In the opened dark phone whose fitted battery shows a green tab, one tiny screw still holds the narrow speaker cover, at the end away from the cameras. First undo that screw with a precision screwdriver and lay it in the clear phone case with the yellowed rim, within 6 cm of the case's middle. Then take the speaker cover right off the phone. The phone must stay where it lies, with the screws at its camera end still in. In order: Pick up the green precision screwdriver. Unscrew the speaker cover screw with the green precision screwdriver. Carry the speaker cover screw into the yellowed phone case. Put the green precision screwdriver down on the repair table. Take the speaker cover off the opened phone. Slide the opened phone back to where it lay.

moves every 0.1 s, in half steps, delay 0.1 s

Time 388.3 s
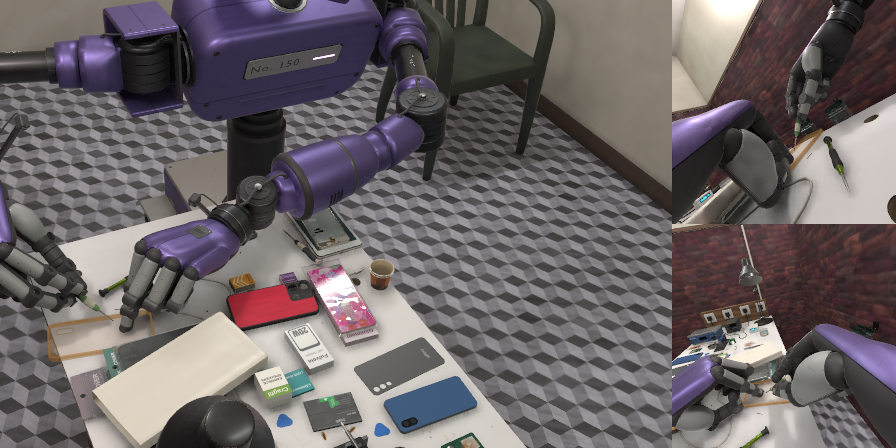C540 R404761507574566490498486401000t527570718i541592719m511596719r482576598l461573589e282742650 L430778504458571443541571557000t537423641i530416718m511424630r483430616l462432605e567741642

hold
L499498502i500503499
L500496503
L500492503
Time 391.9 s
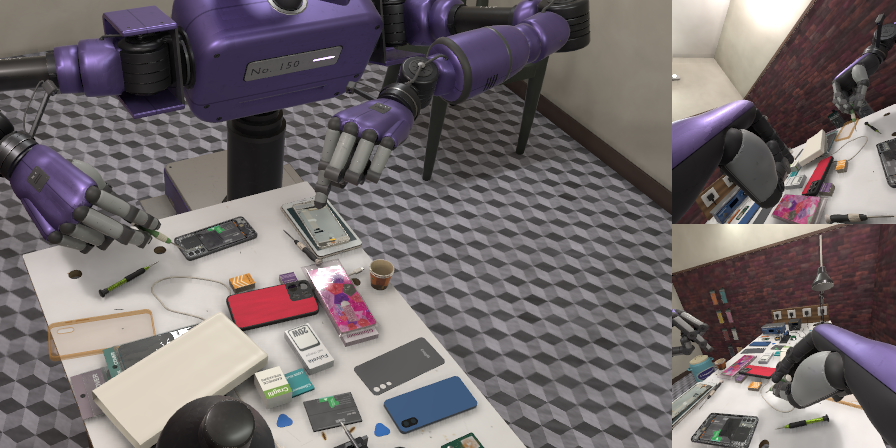C540 R431750540574565517542475413000t527570717i541591718m511596719r482576598l461573589e284746646 L517739557467575442537567565000t537423641i530416718m511424630r483430616l462432605e651698695

R545502543496478499500 L587484547508496496500e522440584
R545500543497476498500 L587482547508496496500
R544500545497476498500 L585480546506496495500
R547502545496480499500 L576482542506496495500
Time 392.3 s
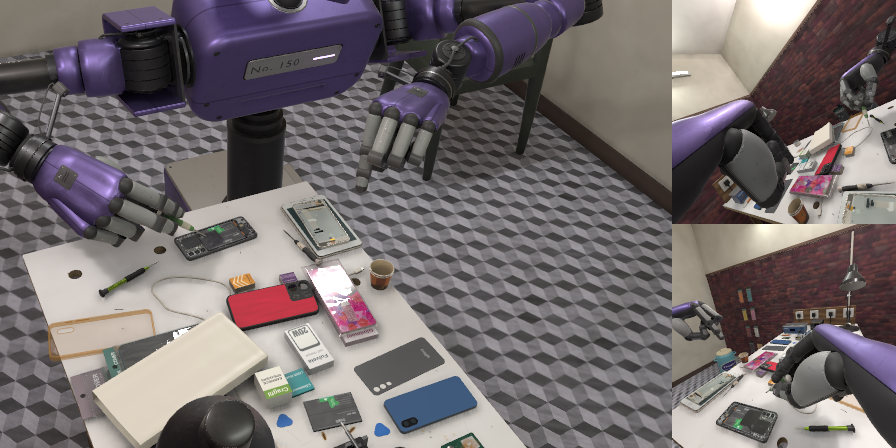C540 R442751551570566529558471424000t527570717i541591718m511596719r482576598l461573589e286746637 L539734568469576443535565567000t537423640i530416718m511424630r483430616l462432605e662689720

R548508543496482499500 L567486535508496496500
R547516545497486498500 L551488528508496496500
R542522541500492497500 L538490523
R538524536501496498500 L519494514e479456514
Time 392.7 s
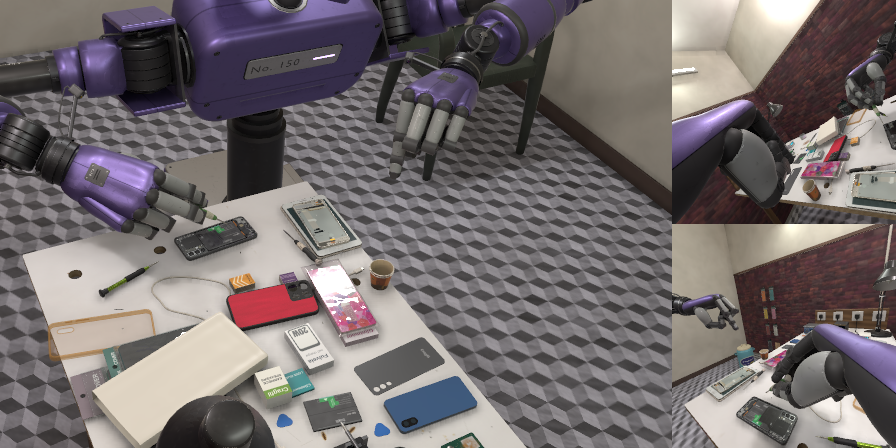C540 R453754561566567535567469433000t527570717i541591718m511596719r482576598l461573589e289744632 L553731575472578444534563570000t537423641i530416718m511424630r483430616l462432605e664683734

R531524528 Le480466497
R522522524 L499500502
R517518518
R509506512
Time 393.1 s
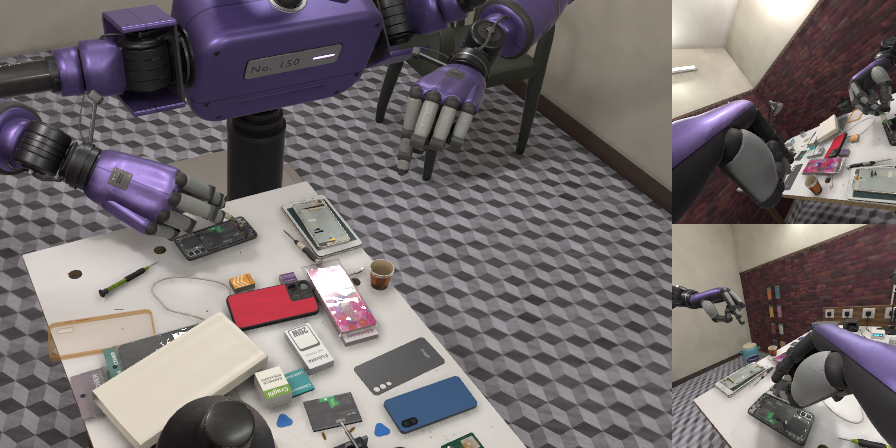C540 R459759566565567536568469434000t527570717i541591718m511596719r482576598l461573589e289744631 L555731576472578445535562570000t537423640i530416718m511424630r483430616l462432605e662679736

Rt499507498i499499499m499494497
R497498500t499508498i499498499
Rt499507498
R499500502i499498500m500494498
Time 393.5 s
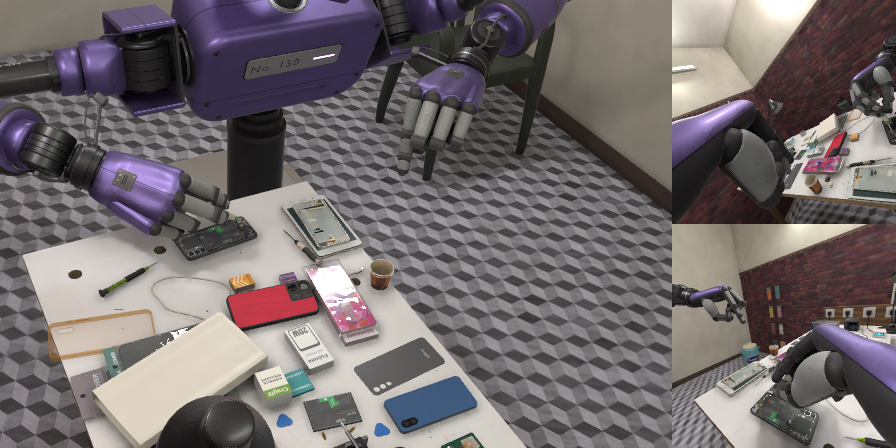C540 R460760568566566536568469433000t526570717i541592718m511596719r482576598l461573589e289744631 L555731576473579445535562571000t537423640i530416718m511424630r483430616l462432605e661678736

R498504506
R496510512
R496514512
R497514508
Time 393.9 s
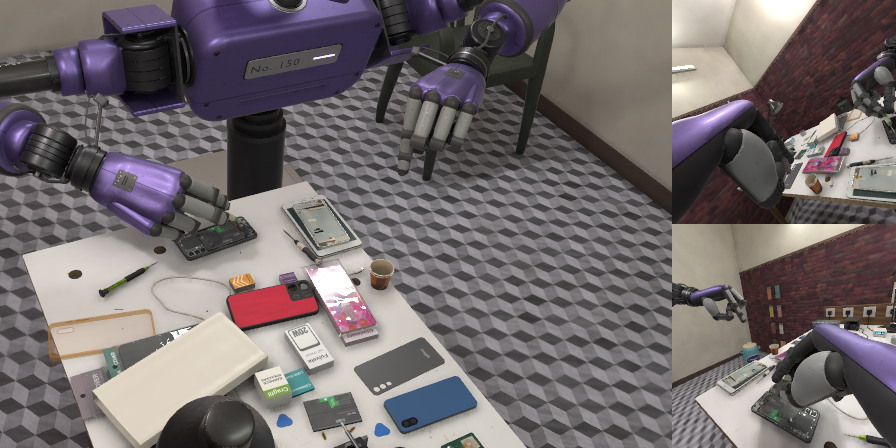C540 R460762569566566536568469433000t526570717i541592718m511596719r482576598l461573589e288744633 L555731576473579445535562571000t537423640i530416718m511424630r483430616l462432605e661678736

R499512504e507502480
R499508502e508502476
R499504502e510500477
R499500502
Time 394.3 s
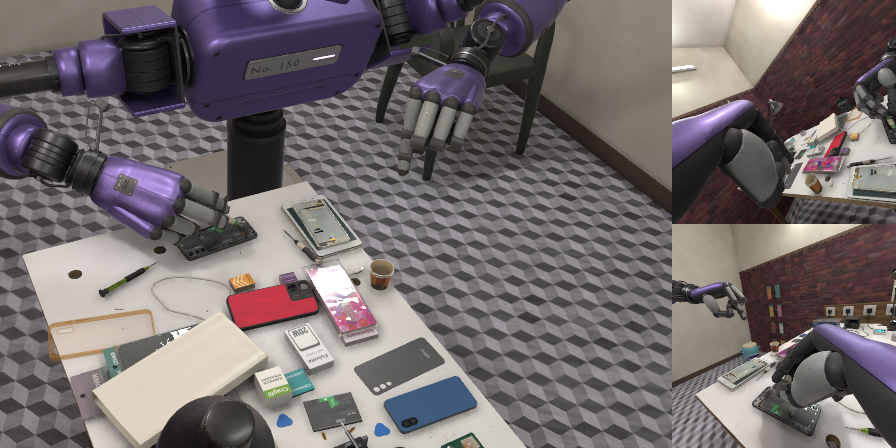C540 R460765570566566536568469433000t526570717i541592718m511596719r482576598l461573589e288745633 L555731576473579445535561571000t537423640i530416718m511424630r483430616l462432605e661678736

Rt499508498i499497499m500493497
R499500502t499507498i500498499m500494497
hold
hold
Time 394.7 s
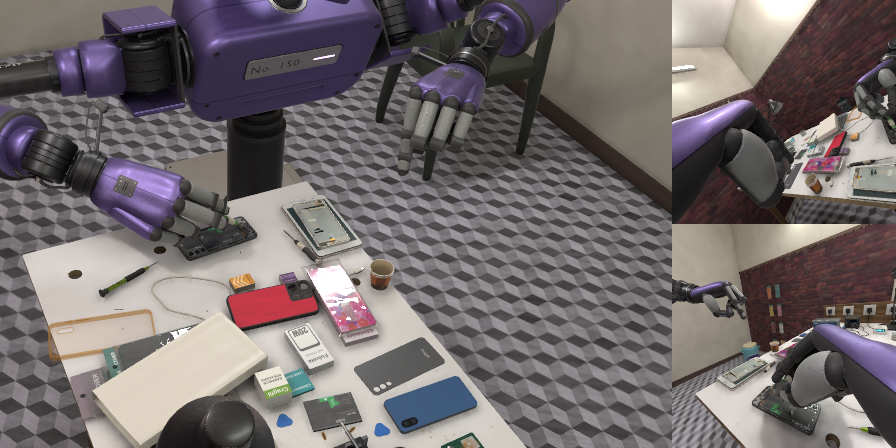C540 R460765570566566536568469433000t526570718i541592718m511596719r482576598l461573589e288745633 L555731576473579445535562571000t537423640i530416718m511424630r483430616l462432605e661678736

R500498503
R502498504
R504500505
R504500505
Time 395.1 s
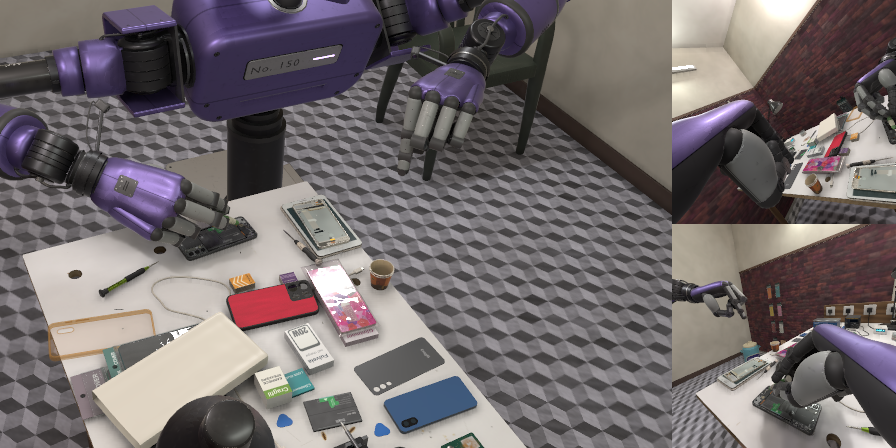C540 R460765570566566536568469433000t526570718i541591718m511596719r482576598l461573589e288745633 L555731576473579445535562571000t537423640i530416718m511424630r483430616l462432605e661678736

R504498505
R502498504
hold
hold
R500498503
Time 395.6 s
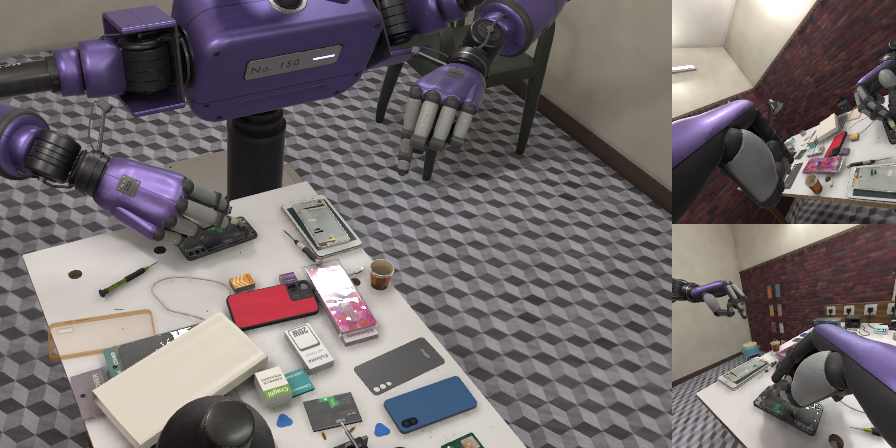C540 R461765570566566536568469433000t526570718i541591718m511596719r482576598l461573589e288745633 L555731576473579445535562571000t537423640i530416718m511424630r483430616l462432605e661678736

hold
R502500504
hold
R500500503
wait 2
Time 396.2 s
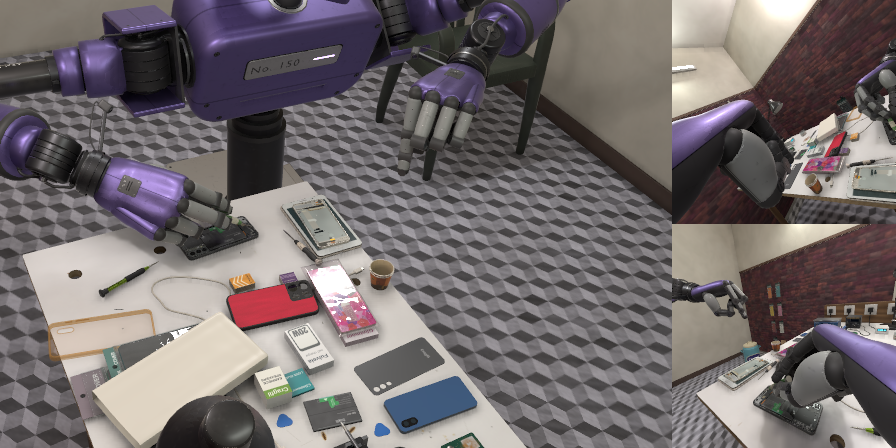C540 R461766571566566536568469433000t526570718i541591718m511596719r482576598l461573589e288745632 L555731576473579445535562571000t537423640i530416718m511424630r483430616l462432605e661678736

R507490508494500508500
R514482511487500518500
R518478513483500522500t500509497m499493496
R516478512484500521500t500510497i499498499m499492496 L499498502
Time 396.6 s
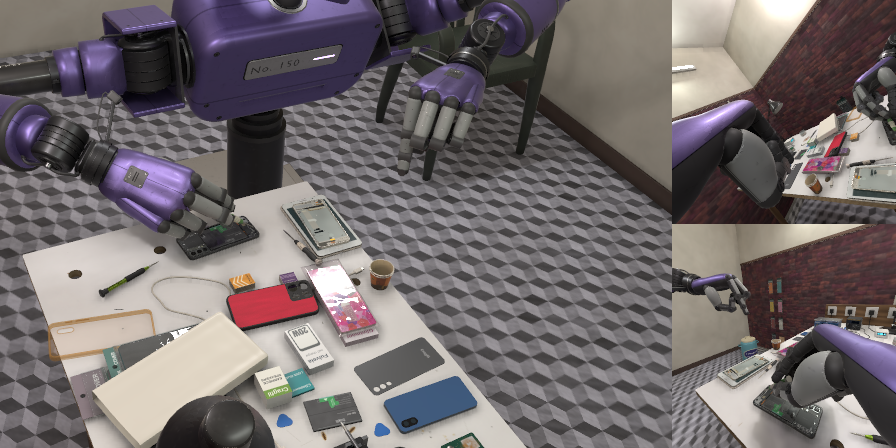C540 R463764572558575531571472435000t526570718i541591718m511596719r482576598l461573589e290743628 L555731576473579445535562571000t537423640i530416718m511424630r483430616l462432605e661677736

R516480515486498519500t500511496i499497499
R516480515484498521500t501513495m500494497
R519482514484500521500t501513496
R521484516486498519500
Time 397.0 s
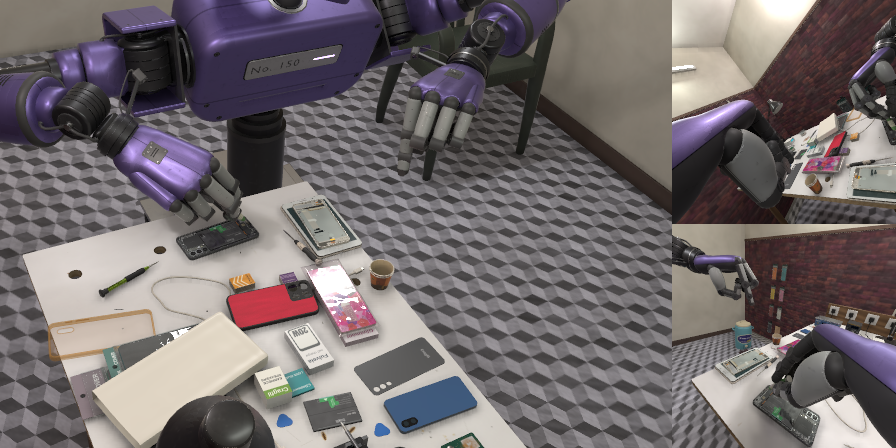C540 R466761574547585523574476437000t527571717i541592718m511596719r482576598l461573589e294741621 L555731576473579445535561571000t537423640i530416718m511424630r483430616l462432605e661678736

R521486516486498519500
R519488514487498520500
R512490511
R504496505498498503500
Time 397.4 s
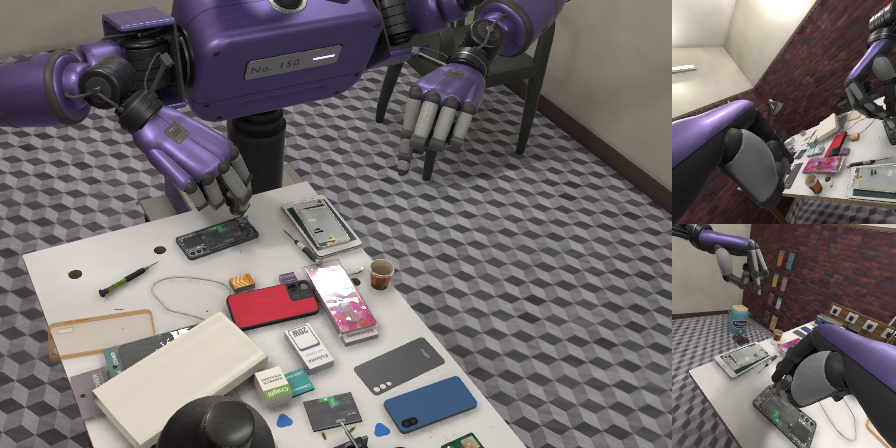C540 R469759576534593515577481439000t527571717i541592718m511597719r482576598l461573589e301736609 L555731576473579445535562571000t537423640i530416718m511424630r483430616l462432605e661678736

hold
Rt501510497i499498499m500494498
R500498503499498502500t501508497m500495498
R508498509494500508500
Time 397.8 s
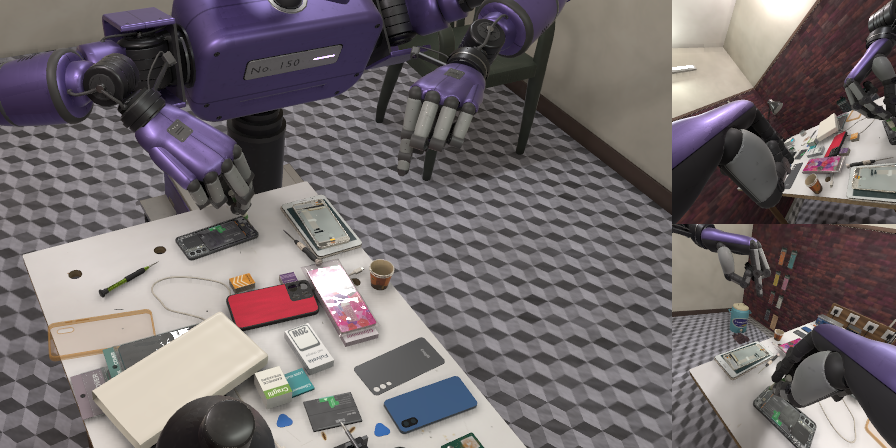C540 R469759576533593514578481440000t527571717i541593718m511597719r482576598l461573589e303736607 L555731576473579445535562571000t537423640i530416718m511424630r483430616l462432605e661678736

R516496515489500514500i499498500
R521496518487500520500t500509497
R522498517487500520500t501511497i499497499m499494498
R522498517487498520500t501512496i499496498m499493497
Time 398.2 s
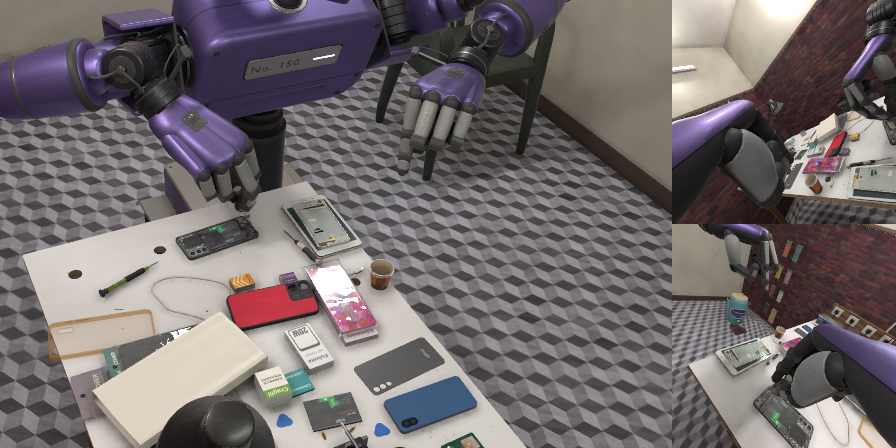C540 R472758578522597506579486441000t527571717i541593719m511597719r482576598l461573589e312730597 L555731576473579445535562571000t537423640i530416718m511424630r483430616l462432605e661678736

R521500518487498520500
R522502517487498520500
R521502516487498520500i499496499
R513502512
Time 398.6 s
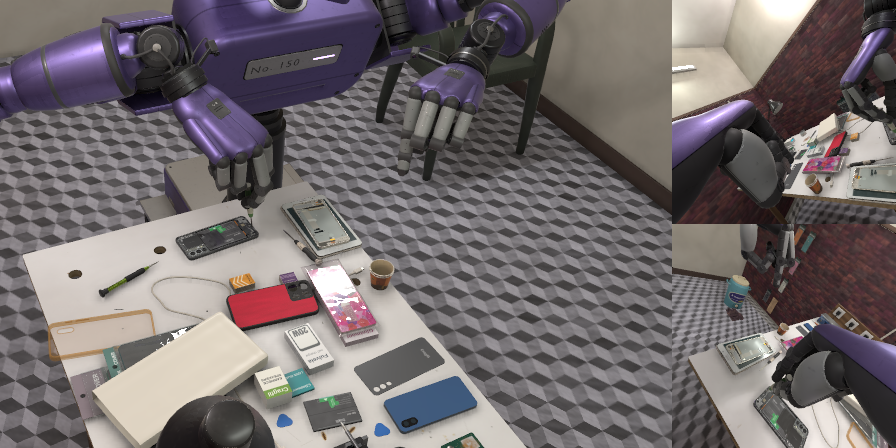C540 R475758580510599498581491442000t527572717i541593718m510596719r482576598l461573589e322724588 L555731576473579445535562571000t537423640i530416718m511424630r483430616l462432605e661678736

R505502506496498505500
hold
hold
hold
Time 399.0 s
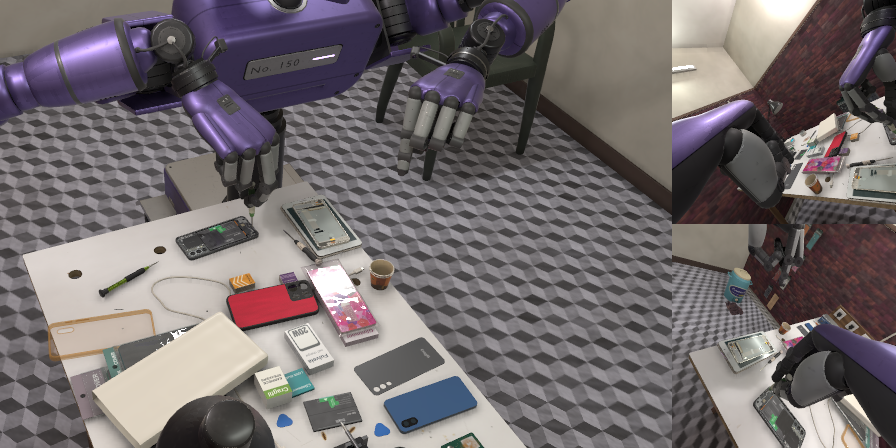C540 R477757581506600495582492443000t527572717i541593719m510597719r482576598l461573589e328721584 L555731576473579445535562571000t537423640i530416718m511424630r483430616l462432605e661678736

R504506505498500506500
R510506510493500512500
R515508514491500516500
R515508514491500516500
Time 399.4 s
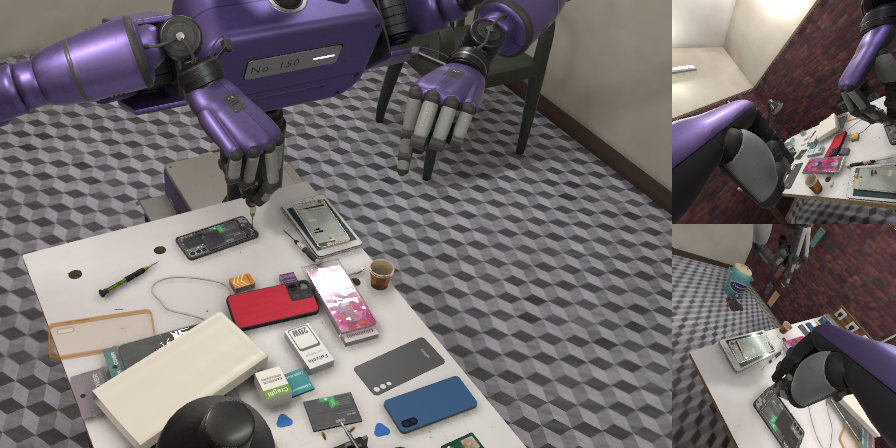C540 R478758581501600492582494443000t527572717i541593719m510596719r482576598l461573589e332718581 L555731576473579445535562571000t537423640i530416718m511424630r483430616l462432605e661678736

R513508512491500516500
R513510512491500516500
R513510512491498516500
R514510511491498516500
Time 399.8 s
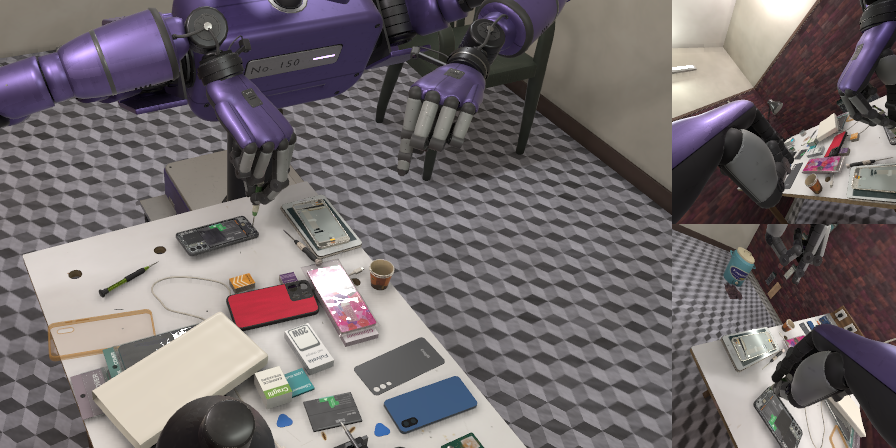C540 R481758583489598483582499443000t527572716i541593719m510596719r482576598l461573589e348709574 L555731576473579445535562571000t537423640i530416718m511424630r483430616l462432605e661678736

R514512511492500514500
R513512512492500514500
hold
hold
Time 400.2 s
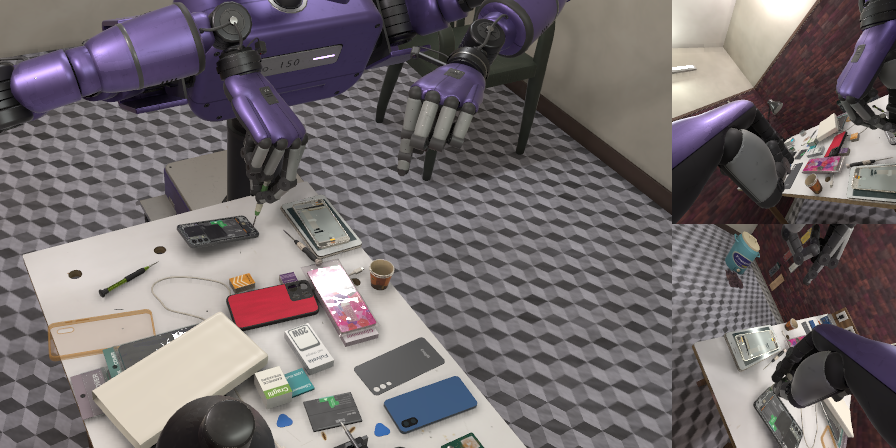C540 R483758585481596478582503443000t527573716i541593719m510596719r482576598l461573589e359703571 L555731576473579445535562571000t537423640i530416718m511424630r483430616l462432605e661678736

hold
hold
hold
hold
R493506500504500498500
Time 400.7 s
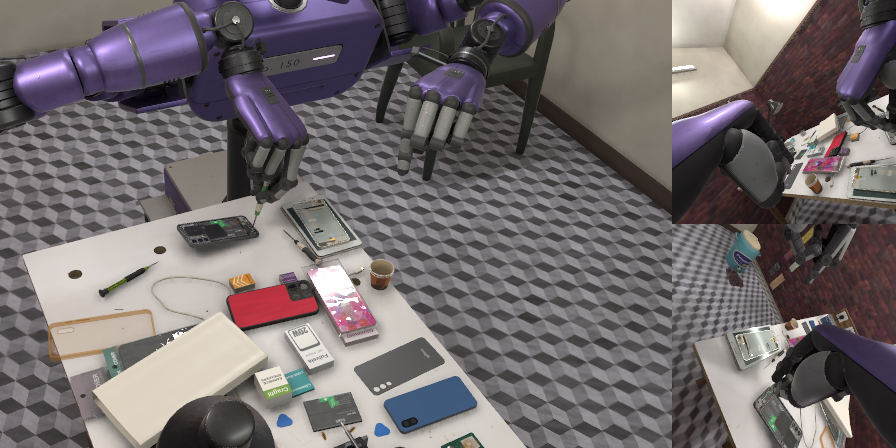C540 R483758585481596478582503443000t527573716i541593719m510596719r482576598l461573589e359703571 L555731576473579445535562571000t537423640i530416718m511424630r483430616l462432605e661678736

R486504495506500492500
R483504492508500489500
R483504492510500487500
R486504492508500489500
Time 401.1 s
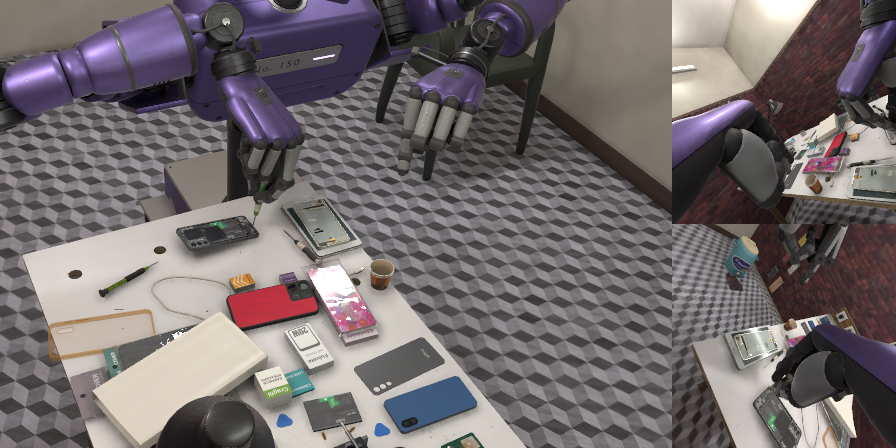C540 R481758584486597481582501443000t527573716i541593719m510596719r482576598l461573589e352707572 L555731576473579445535562571000t537423640i530416718m511424630r483430616l462432605e661678736

R484506491508500489500
R485506494508500489500
R485506494508502489500
R491506496
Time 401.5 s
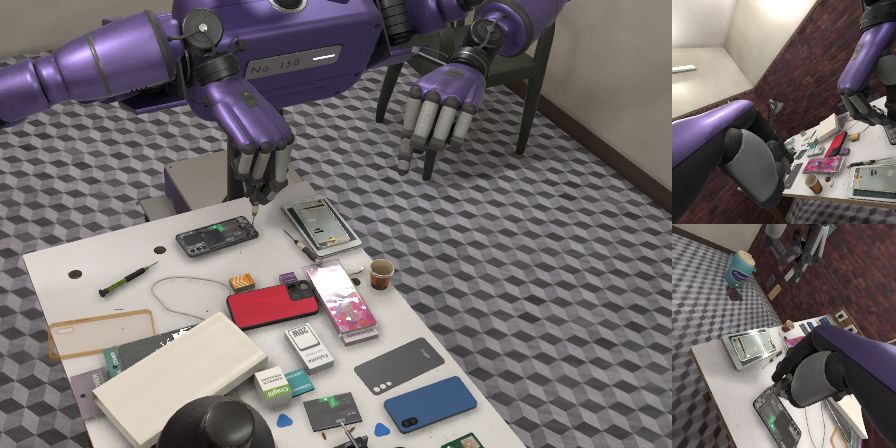C540 R479758582494599487582497443000t527573716i541593719m510596719r482576598l461573589e341714576 L555731576473579445535562571000t537423640i530416718m511424630r483430616l462432605e661678736

R496506499504500498500
hold
hold
Li501496501m499504499r500503500l501502501
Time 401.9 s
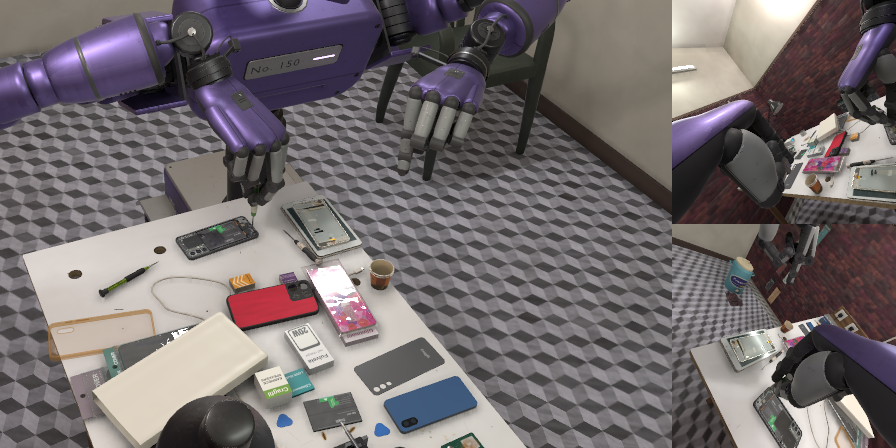C540 R478758582498599489582496443000t527573716i541593719m510596719r482576598l461573589e337716578 L555731576473579445535562571000t537423640i530416718m511424630r483430616l462432605e661678736

Lm500499505r499500504l500500504
Lm499499505l499500504
Li501491503m499499505r499500505l499500504
Li501491503m499499505r499499505l499500504
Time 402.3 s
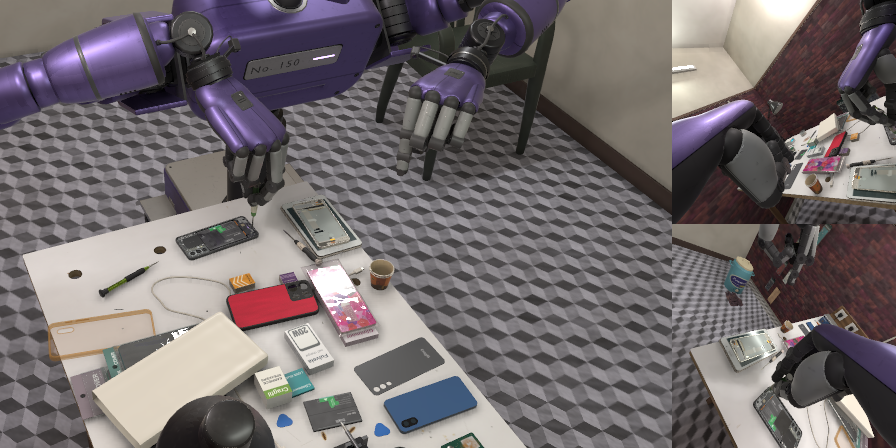C540 R478758582498599489582496443000t527573716i541593719m510596719r482576598l461573589e337716578 L555731576473579445535562571000t537423640i531412719m510424635r482430620l461432609e661678736

Li501496501m500498505r499499505l499500504
Li501496501m500498505r499499505l499500504
Li502496501m500498505r499499505l499499504
Lm499498505r499499505l499499504
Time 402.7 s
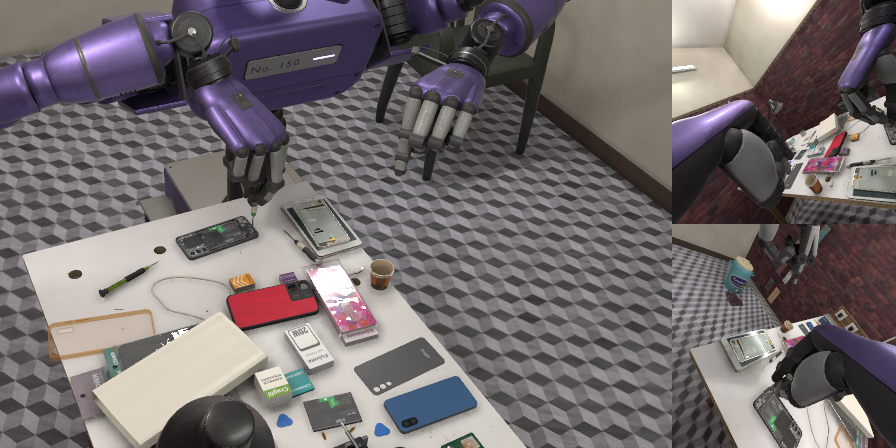C540 R478758582498599489582496443000t527573716i541593719m510596719r482576598l461573589e337716578 L555731576473579445535562571000t537423640i533405721m509423640r481430626l460433613e661678736

Li502496501m500498505r500499505l499499504
Li501496501m500498505r500499505l499499504
Li501496501m500498505r500498505l499499504
Lt500499500i500496501m500498504l499499503
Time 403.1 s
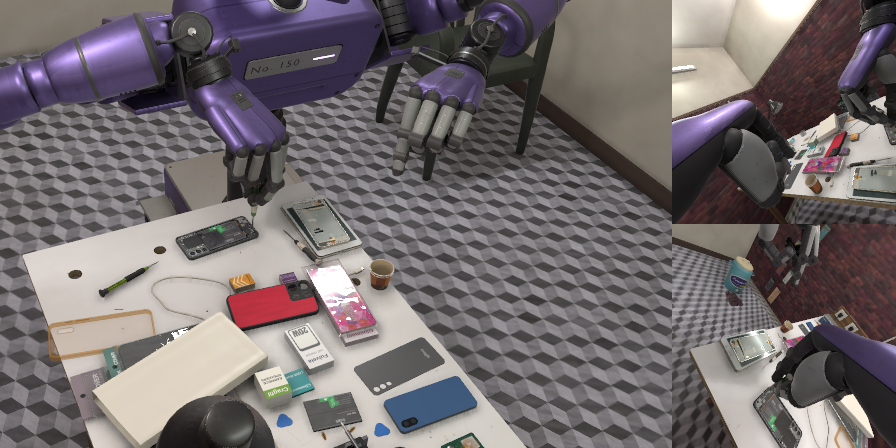C540 R478758582498599489582496443000t527573716i541593719m510596719r482576598l461573589e337716578 L555731576473579445535562571000t537423640i535399723m509420647r480428632l459431619e661678736

Lt512487506i501477503m500496511r500499504
Lt535464514i505422494m500476545r501496527l500498511
Lt551440510i509377464m499395567r498436570l496480541
Lt548429494i509388450m499338528r493361557l482413557
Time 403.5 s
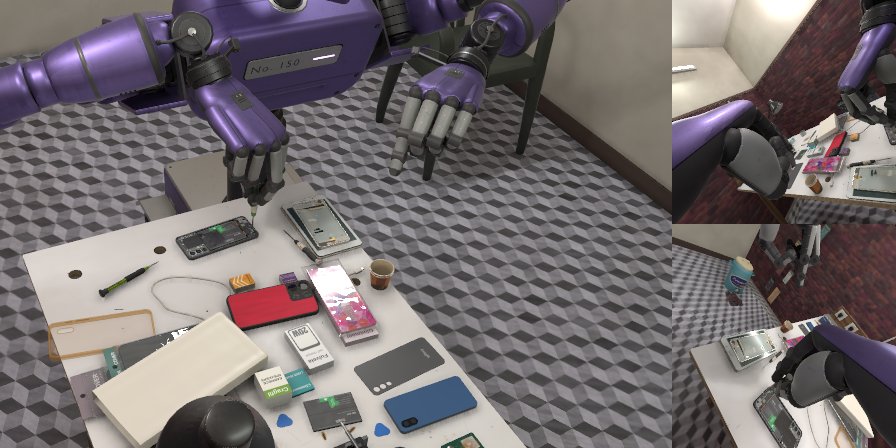C540 R478758582498599489582496443000t527573716i541593719m510596719r482576598l461573589e337716578 L555731576473579445535562571000t562399654i538346725m509405685r481425656l458430630e661678736

Lt526431471i507426448m499350476r489336500l474369520
Lt508456472i503473474m499421458r492390463l476392487
Li502490488m500477480l493449474
Lt493495499i501496495m500494494r499490490l499486488
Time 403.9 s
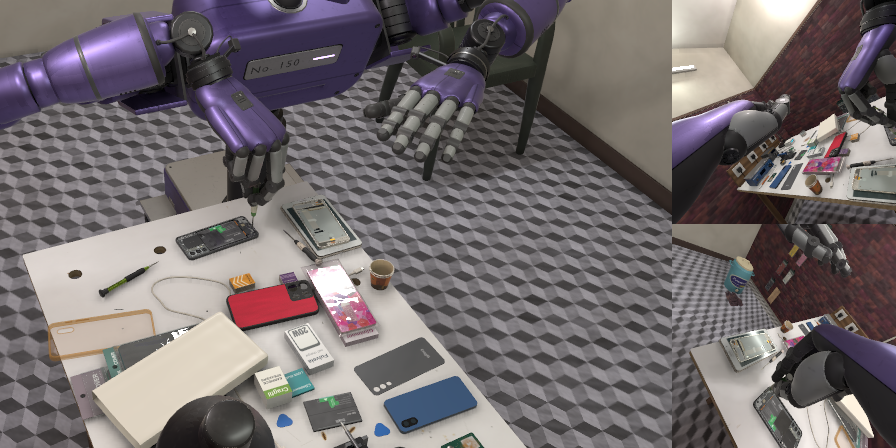C540 R478758582498599489582496443000t527573716i541593719m510596719r482576598l461573589e337716578 L555731576473579445535562571050t602320629i546253675m508235682r469252676l430298661e661678736

Lt497498500l500490490
Lt517513508i497502503m499512512r500501501l499493493
Lt539557536i489525523m498579541r502543531l500510509
Rr501500500l499500500 Lt522609569i484545534m500659514r507622534l511574533
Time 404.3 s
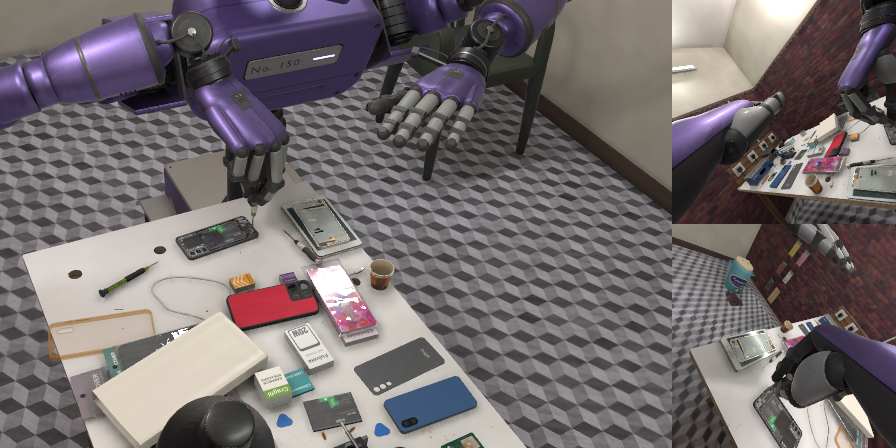C540 R478758582498599489582496443000t527573716i541593719m510596719r482576598l461573589e337716578 L555731576473579445535562571050t602320630i546253675m507235682r469247672l430286650e661678736

Rl500501500 Lt459647579i485547531m504663445r512667473l527632500
Lt399635552i491535518m505598412r511626414l529620447
Rl501500500 Lt409590517i497523509r506551418l509566430
Rr501500500l500499500 Lt456540498l508514456
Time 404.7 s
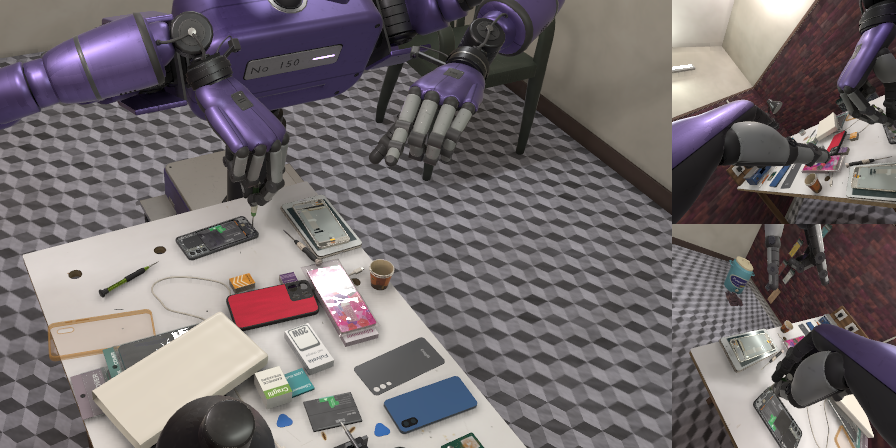C540 R478758582498599489582496443000t527573716i541593719m510596719r483576598l460574589e337716578 L555731576473579445535561571098t558492722i527313716m510422640r482429637l453430634e661677736

Rr500500499l501500500 Lt485517495m500501495r500500490l506500484
L499498502500500500500t492506498r500500496l503498493
Rr499500500
R497508500 L496500502t497489501i500503499
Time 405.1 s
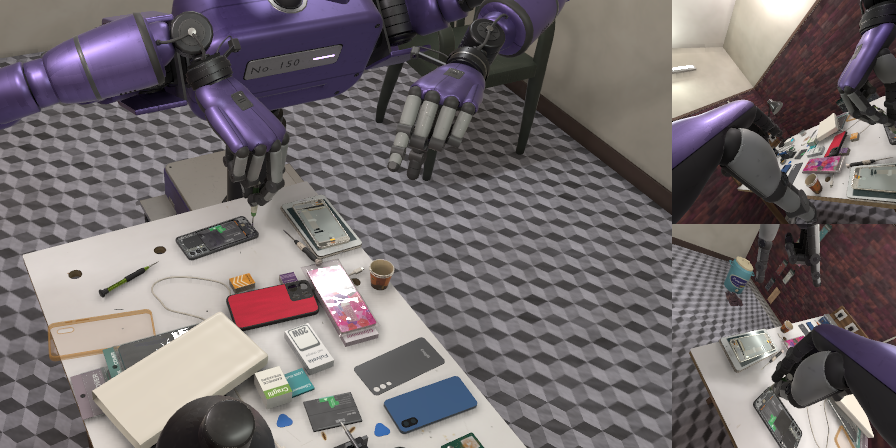C540 R478758582498599489582496443000t527573716i541593719m510596719r483576597l461573589e337716578 L555731576473579445535561571117t529518716i527326720m511424630r482430616l462432606e661677736

R495508496506500499500 L490502503500502500500t499483502i499509500
R492506491511500496500 L485504504501506498500l501500500
R488506486516498492500 L479504504504508498500t500489500i500511500
R485504484518498489500 L474504508504508498500t500490500i500510500
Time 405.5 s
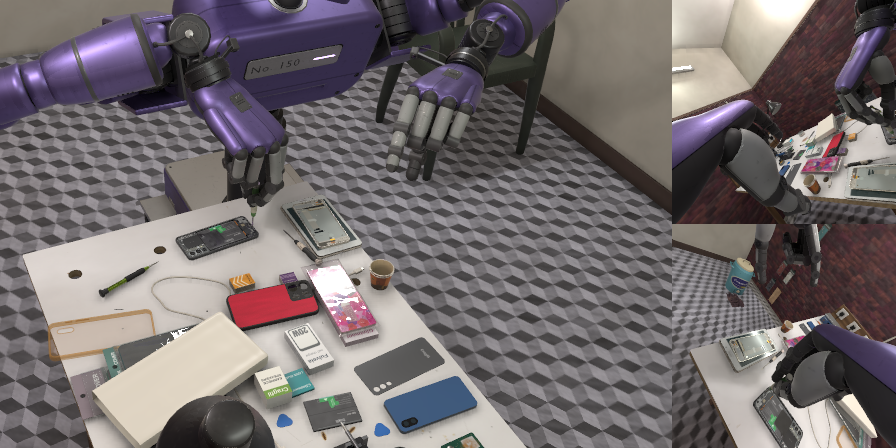C540 R478758581500600494582497443000t527573716i541593719m510596719r483576598l461573589e333719580 L553732577472579446537561570097t526502718i526335720m511424630r482430616l462432605e659674735

R480500483516500485500e450536530 L473506510502508497500t500490500i500510500
R478496486513500482500 L474508508501508498500t500490500i500510500
R474490488512502481500 L471506508503510500500t500490500i500510500
R474490488510504480500 L473508510504510498500t500491500i500510500
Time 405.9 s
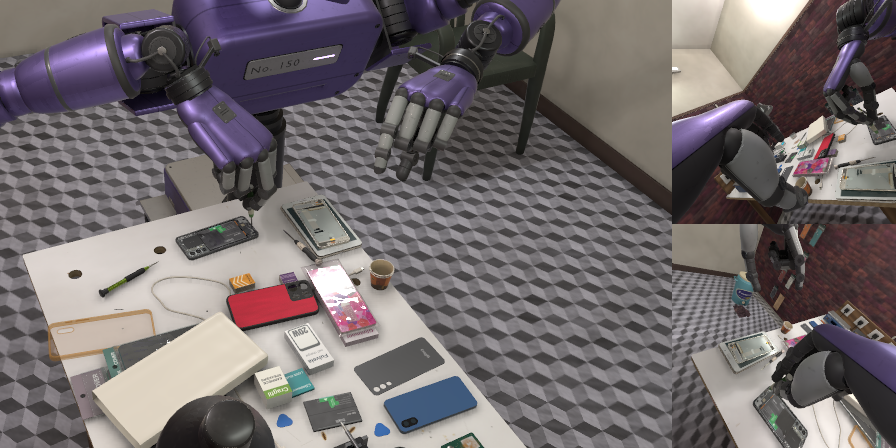C540 R475757578509600505583495444000t527573716i541593719m510597719r483576598l461573589e324724586 L548733578470581449542559569079t527491718i526347720m511424630r482430616l463432605e656671734

R470494487510504480500 L474506508504508498500t500491500i500510500
R467500488510504483500 L474506508504508498500t500491500i500511500
R464506485512506484500 L475508506503508500500t500491500i500511500
R465506487513506482500 L474508508501508498500t500491500i500513500
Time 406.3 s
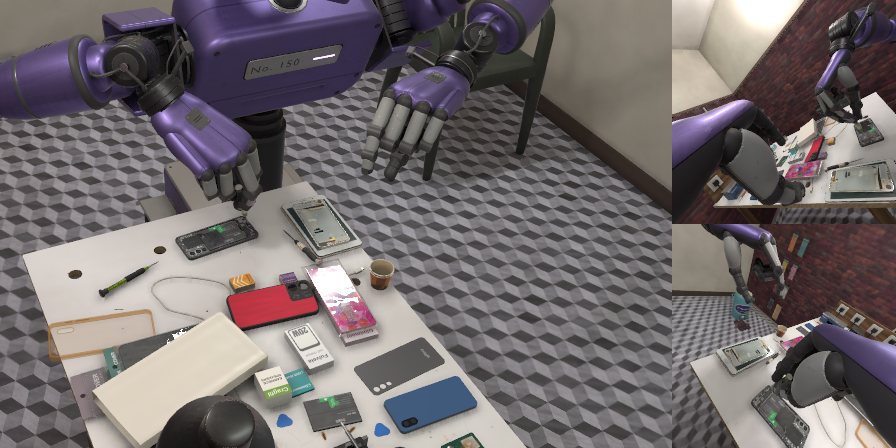C540 R469756575524596513580488441000t527573716i541593719m510597719r483576598l461573589e308733601 L541735580467582454549557567058t527478718i526363720m511424630r482430616l463432605e649663732

R465506487512506481500 L474506508502508497500t500490500i500513500
R465506487510506483500 L473506510504508498500t500490500i500514500
R465506487512506484500 L471508508504508498500t500490500i500514500
R470508487512506484500 L475510506502508497500t500489500i500514500
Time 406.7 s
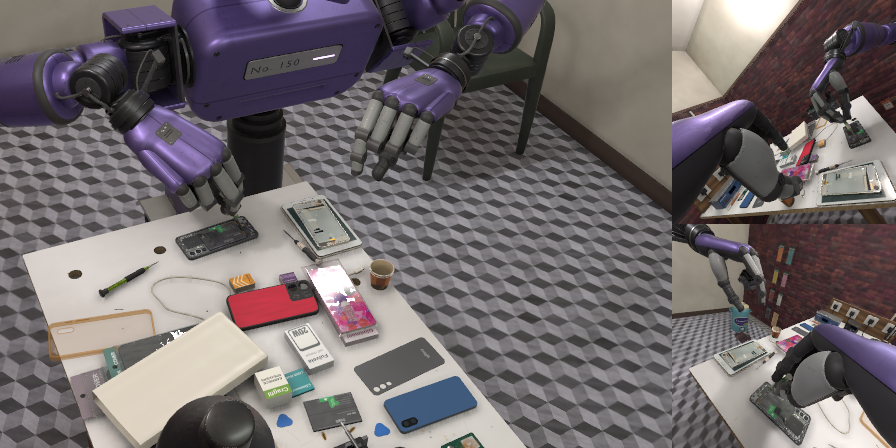C540 R463757573535591520577484438000t527573716i541593719m510597719r483576598l461573589e300737611 L536737582465584458553555565040t527467718i527377720m511424630r482430616l463432605e644659730

R471512488512504484500 L475508506501508498500t500488499i501515499
R476514492513502482500 L473506510501506498500t500486499i501515499
R483516492513502482500 L474508508502504497500t500487500i500507500
R485516494512502484500 L472510507504506498500t500490500i500505500
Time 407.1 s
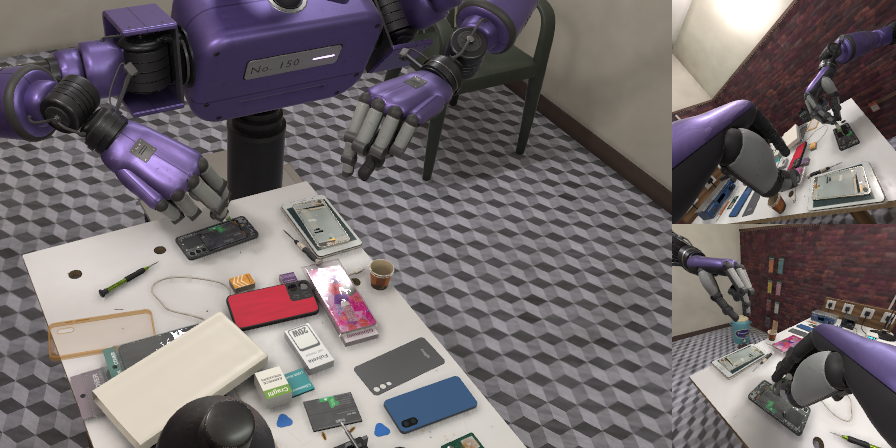C540 R459760571547584528573480435000t527573716i541593719m510597719r483576598l461573589e292740624 L530739583464585461558553562016t527452717i528396720m511424630r482430616l463432605e639655727

R486516495510502487500 L472510507503506500500t499490500i500503500
R491514496508502489500 L474510508501506498500i500501500
R492510497507502490500 L474510511501506498500t500497499i501506499m500500499r500500499l501500498
R491508498505502494500 L473506510501504498500t500497500i500501500m500499500r500499500l501500500
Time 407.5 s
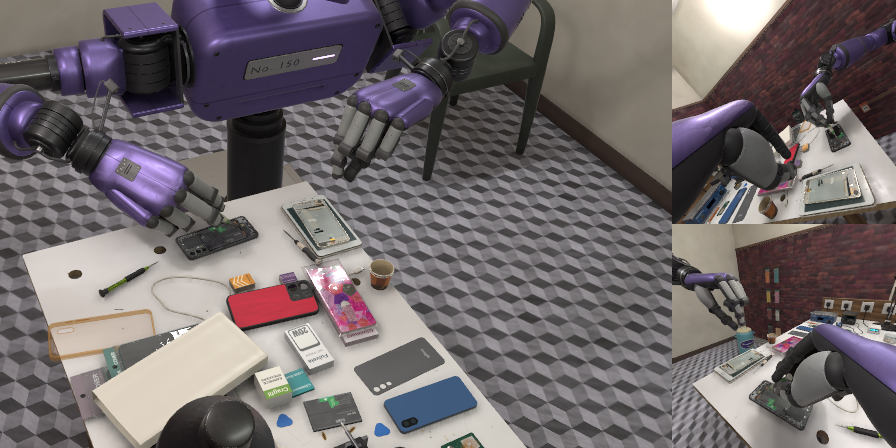C540 R457763570556575534570477433000t527573716i541593719m510597719r483576598l461573589e289741631 L525742584464586464561551561001t526439718i528401720m511424630r482430616l463432605e634652724

L474508508501504498500t500497500m500500501
L474510508501504498500m500500501r500500501
Rt500508498i499497499m500495498r499500500l501500500 L472510507501504498500t501498499i501503499m500500499r500500499l500500499
Rt500506498 L474510508501504498500t500501500i500499500m500500499r500501500l500500499
